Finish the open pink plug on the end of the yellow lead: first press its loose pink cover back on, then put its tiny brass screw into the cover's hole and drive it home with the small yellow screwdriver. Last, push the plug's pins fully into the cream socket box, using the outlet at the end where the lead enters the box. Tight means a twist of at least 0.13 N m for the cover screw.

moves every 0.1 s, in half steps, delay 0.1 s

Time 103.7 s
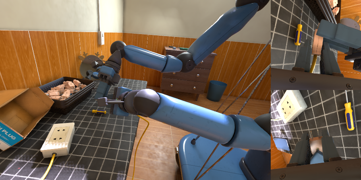C524 R468568368474581447513557581026e562531408 L475569369439540568509418556015e588551311

hold
hold
hold
hold
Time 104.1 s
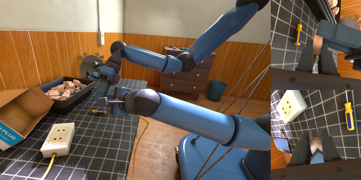C524 R468568368474581447513557581026e562531408 L475569369439540568509418557015e588551311

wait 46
L500500500
hold
hold
hold
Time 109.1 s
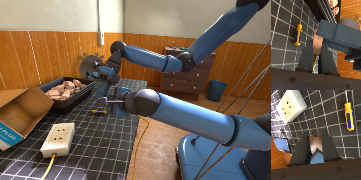C524 R468568368474581447513557581026e562531408 L475569369439540568510418556015e588551311

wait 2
R500498500500498500517
hold
R502500502500500500500
hold
R500498500
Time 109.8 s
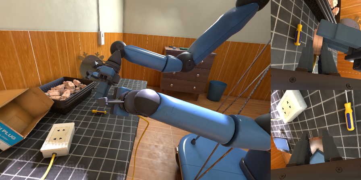C524 R468568368474581447513557581035e562531408 L475569369439540568509418557015e589551311

hold
hold
hold
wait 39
R507480513
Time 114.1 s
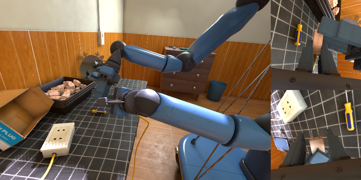C524 R468568368474581447513557581043e562531408 L475569369439540568509418557015e588551311

R513460527 L500500496500500498500
R511454531501504506500 L496496478502498496500
R503460528501508512500 L487492459507494489500
R492472521504516522500 L479494454522480465500
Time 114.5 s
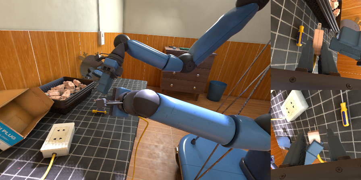C524 R470560373470580448513558581043e564533410 L474569366439541568507417556015e588551311

R482480516505522532500 L471496457536466444500
R487488509502516522500 L467496457541460435500
R496494502501506508500 L467496457543458435500
L467496457543454435500
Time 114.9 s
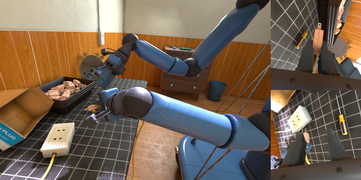C524 R467556376452575455513557581043e571538410 L467568355441549565453414522015e580549310

L467494457541452435500
R500500500 L467494455541450437500
L465494458542448439500
L465496458542446439500
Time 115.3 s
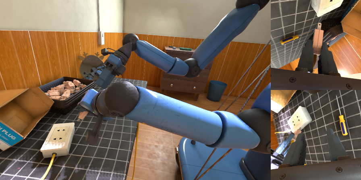C524 R467557376452575455513557581043e571538410 L460567347443556560422441480015e574548309

L467496457540446439500
L467494455540444441500
L467494457538442443500
L467494457538440443500
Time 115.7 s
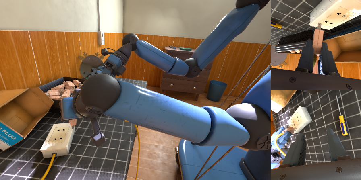C524 R467557376452575455513557581043e571538410 L452566337446564555424491436015e564544307

L467494457538438445500
L467496455536436448500
L469496459533440452500
L481496476521464470500
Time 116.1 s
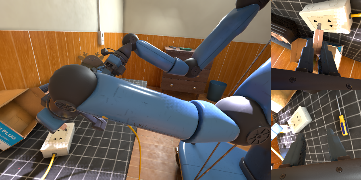C524 R467557376452575455513557581043e571538410 L445565328449571549466536413015e555539305

L493498493505486489500
L498502502488486501500
L498506504477476507500
L497506506473470509500
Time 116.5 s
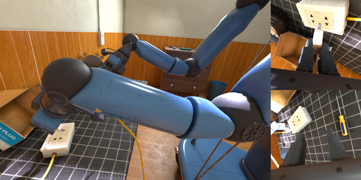C524 R467557376452575455513557581043e571538410 L443566326447575540484538409015e552537305

L497506506473470509500
L496504504473472509500
L498504504471470509500
L498504504471470509500
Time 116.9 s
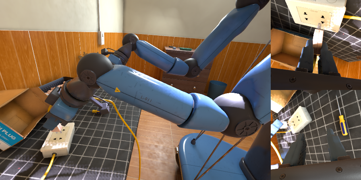C524 R467557376452575455513557581043e571538410 L442567327435575506507514401015e558540314

L498506504475472509500
L500512502481480508500
L500516502489488505500
L500512502
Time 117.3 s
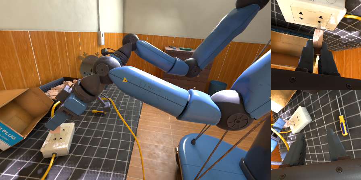C524 R467557376452575455513557581043e571538410 L442569328431571486521501402015e559541318

hold
hold
L502500500
hold
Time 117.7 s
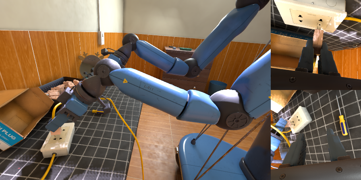C524 R467557376452575455513557581043e571538410 L442570328431571485522500402015e560541319

hold
hold
hold
hold
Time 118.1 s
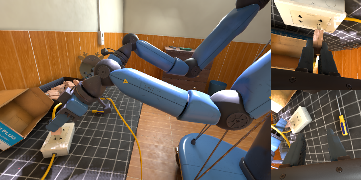C524 R467557376452575455513557581043e571538410 L442570328431571485522500402015e560541318

hold
hold
hold
hold
